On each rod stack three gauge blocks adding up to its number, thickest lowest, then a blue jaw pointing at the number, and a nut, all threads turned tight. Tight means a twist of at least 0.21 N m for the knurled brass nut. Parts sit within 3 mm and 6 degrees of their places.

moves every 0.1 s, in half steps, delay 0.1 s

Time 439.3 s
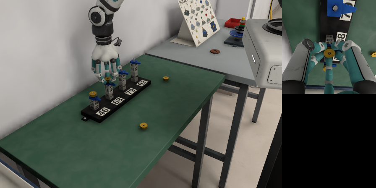C532 R464620477500600500511500401026t500479646i520494647m513517647r488517647l480494646e526486446

R496504499500528500500t500501500i496502498m498497499r501498499l501501499
R497504499500554500500t500508495i484506492m490487493r507490493l511504493
R497504499500578500500t500513492i476509486m485480487r512482486l519506488
R497504499500596500500t500515491i475509485m485480486r513481486l521506487
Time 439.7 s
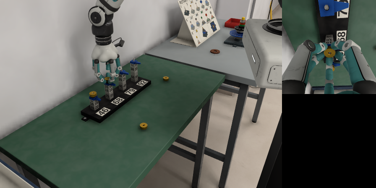C532 R464620477500600500490500400024t500480647i520493647m512516647r489516647l482495646e526486446

R498502501500602500500t500516490i474510483m485479484r514479484l523506485
R498502501500602500500t500519488i471512480m484476481r516477481l527507482
R498502501500604500500
R497502499500604500500
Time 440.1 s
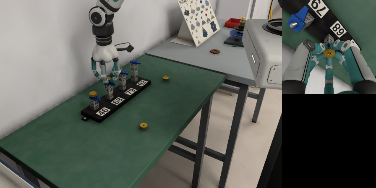C532 R464621477500600500426500433021t500482645i518493646m511516646r490515646l483495646e526486446

R497502499499604498500i472512480r516476481
R497502499499604498500
R497502499500602500500
R497502499500602500500
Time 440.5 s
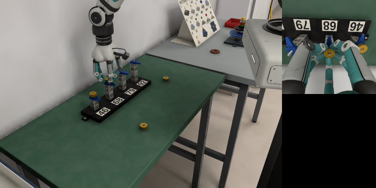C532 R464621477500600500400500504021t500482645i518493646m511516646r490515646l483495646e526486446

R497502499500604500500
R497502499500604500500
R497502497500604500500
R497500497500604500500
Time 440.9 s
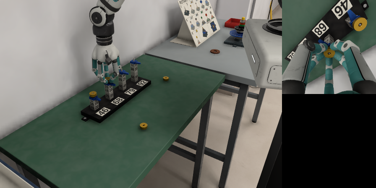C532 R464621477500600500431500573021t500482645i518493646m511516646r490515646l483495646e527486446

R497500497500602500500
R497502497499602498500t500514492i478512485m488480486r512480485l521505487
R497502497499600498500t500512493i480512487m489482488r510482487l519504489
R497500497500586500500
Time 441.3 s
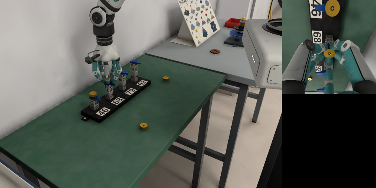C532 R464621477500600500501500600021t500482645i518492646m512515646r491515646l483495645e527486446

R497500497500572500500t500513493i479514487m487482487r509480487
R495502498500566500500t500516491i477515484m485480485r510478485l522504486
R495502498500566500500t500518490i474517481m482478482r511475482l525504484
R495502498500566500500t500519489i473517479m481477481r512474481l527504482
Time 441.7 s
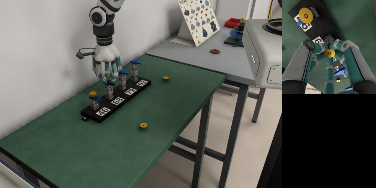C532 R464621476499600500555500583021t500481645i518491647m513514646r491516646l483495645e527486446

R495502498499566498500i473518479r512473481
R495500498499566498500i473519479r511473481l526503483
R496500499500568500500i474520480m479478481r510472481
R496502499500568500500i474521479m478479480r508471480l526501483
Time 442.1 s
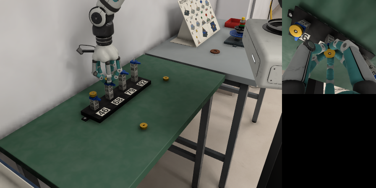C532 R464621476500600500588500548022t500482645i517490647m515513646r493517646l484496645e526486446

R496502499500568500500
R497502497500566500500i474520479m475482481r510471480l527496483
R497502497500558500500i475521480m473485482r509471481l528493483
R497500497499536498500t501518489m472487482l529491483
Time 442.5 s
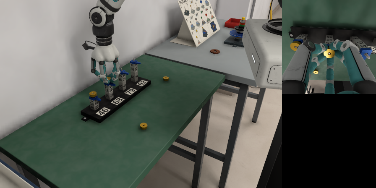C532 R464621476499600500600501501021t500482645i517491647m517509646r493517646l482500645e527486446

Ri476523479m471487481r507470480l529490482
Rt501518488m470488481l529489482
Rt501518488i476524479l530488482
R497502497t501512493i482516487m479491489r507479488l521494489
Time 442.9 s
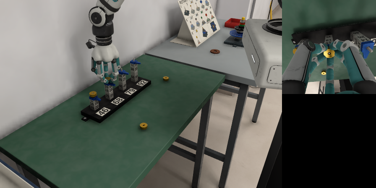C532 R464621476500600500599500487021t500482645i517491647m516510646r492516646l482499645e526486446

Rt500503499i496504498m495498498r502495498l505500498
R497502497500502500500t500500501i500499500m501500500r501501500l500502500
R497502497t500499500r500501500l500501500
Ri500500499m500500499r499500499l500500499
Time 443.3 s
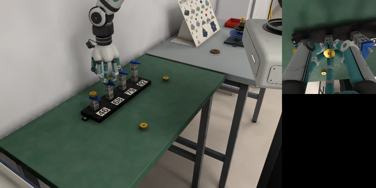C532 R464620476500600500599500486024t500481646i518491647m518511646r492518646l481499646e526486446

Rt500499499i500501499m499501499l499499499
R497498499500498500500t500497499i503500499m501503499r497502499l497498499
R497482499t500494500i507500499m501508500r494504500l494495500
R493468492502490499500i508501499m501509500r493503500l495494501
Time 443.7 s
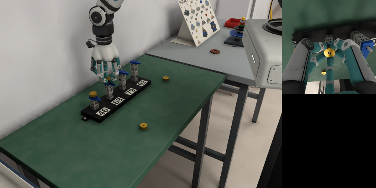C532 R464619476499600500599501487028t500478645i520490647m519513646r491519646l479499645e527486446

R479466471501458497500t500497501i505501500m497507501r495502501
R463476450499424498500t500499501i501501501
R448496434500406500500i499501501r499500501l499498501
R448520432500402500500
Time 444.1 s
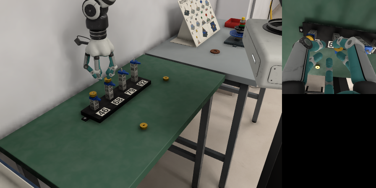C532 R459612469499600500597500526037t500474646i526491647m517521647r485522646l475493646e527482441

R456548443499402498500m499500500
R471562460500416500500
R484558480500452500500
R494542494
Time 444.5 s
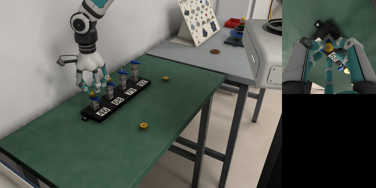C532 R451622458500600501561500579037t500474647i525491647m516521647r484522647l475492646e521490436

R497524499
hold
hold
hold
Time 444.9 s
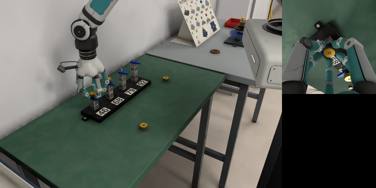C532 R451626458500600500560500580037t500474647i525491647m516521647r484522647l475492646e519494436

R495504498t500502500i497501500m498499500r502498500l502500500
Rt500505500i495502500m497496500r503496500l504501500
R495504498t500505500i495502500r503495500
Rt500505500i494502500m497496500r503495500l505501500
R496504499500502500500t500505500i494502500m497496500r503495500l505501500
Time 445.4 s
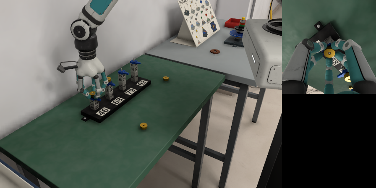C532 R451626458500600500560500580028t500478647i521493647m513518647r487518647l478493646e519494436

R497504499t500505500i499501499m498498500r503495500l505501500
Rt500501500m500500499r501499499l505502500
R497504497500504500500t500502499i496502498m498498499r503497498l501501499
R497504497500516500500t500510495i484505492m491488493r509488492l511504494
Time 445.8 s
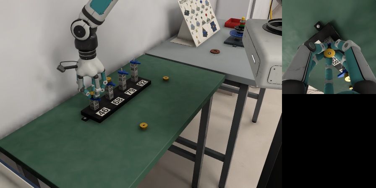C532 R451626458499600500561500580025t500480647i521493647m513517647r488517648l482494647e519494436

R496504499500530500500t500517490i474508485m485480486r514480486l520507487
R496504499500546500500t500519489i471509482m483477483r516477483l523507485
R496502499500558500500t500520488i470511480m481477481r517475481l525506483
R497502499500562500500t500521487i471513479m479478480r516473479l527504482
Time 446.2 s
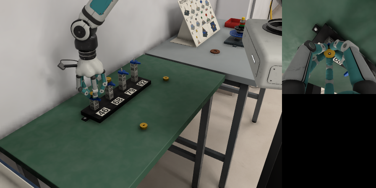C532 R451626458499600500580500561022t500482646i517491647m514514646r491517647l483497646e519494436

R497502497500564500500i473515480m477480481l528501482
R495502498499566498500i474518480m475483481r512472480l529498482
R495502498499562498500i475521480m472485481r508470480l529494482
R497502499500540500500i477523481m470487481r505468481l529490483
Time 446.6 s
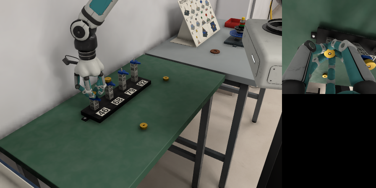C532 R451626458500600500598500518022t500483646i513487646m518509646r497519646l482502645e519494436

Ri480524482m469487481r503466480l530492482
Rt501520487i482527482m469488480r502465479l531491481
Rt501520487i483528482r501464479
Rt501515491i485521487m476488485r502471484l525498485
Rt500505497i494505496m493496496r502491496l509499496
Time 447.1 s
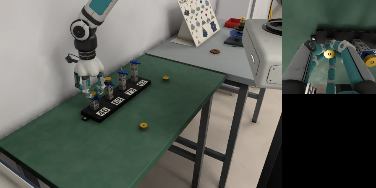C532 R451626458500600500600500507021t500483646i511487645m516510646r497519646l482497646e519494436

Rt500499500i500499500m501500500r501500500l500501500
R497502497500500500500i501500500r500501500
R497502497m500501500r498501500l499500500
Rt500500499i501502500m499501500
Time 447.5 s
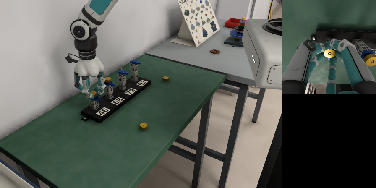C532 R451626458499600500600501507026t500481647i513485646m520510646r498522646l481498646e519494436

Rt500498499i502501499m500503499r497501499l497498499
Rt500495500i508502500m500506500r493503500l495497500
R497504499500496500500t500494500i509502499m500507500r490501500l496496500
R497504499500480500500t500496501i510503500m496508501r491499501
R497504499500462500500i506506501m496505501r494498501l499497501
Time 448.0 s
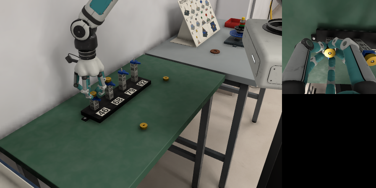C532 R451626458499600500600501508033t500476646i519486646m519515646r492523646l477495646e519494436

R496504499500444500500i502505501
R496504499500434500500m498500500r499498500
R497504499501438497500
R497504499501452497500
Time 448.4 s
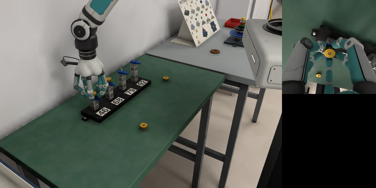C532 R451626458499600500590501544035t500475647i524492646m515520647r486521647l476492647e519494436

R497502499500474500500
R497504499
hold
R495504498500500500500
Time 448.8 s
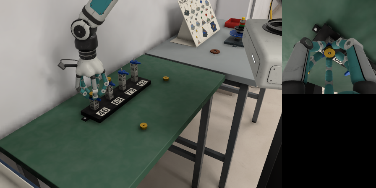C532 R451626458499600500577500564034t500475647i524492646m515520647r485520646l476492647e519494436

hold
Rt500502500i499501500m499499500r501499500l502501500
Rt500505500i496502500m497496500r503496500l505502500
Rt500505500
Rt500505500i496501500m497496500r503496500l505502500
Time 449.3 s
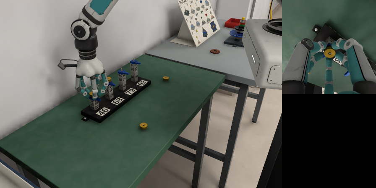C532 R451626458499600500577501564030t500478647i522493646m514518647r487518647l478493647e519494436

Rt500505500i496501500m500500499r503496500l506501500
R497504499500502500500t500505500i500499500r500499500l506501500
Rt500502499i498501499m498497499r501498499l502500499
Rt500510494i487504493m490486493r508488492l513504492
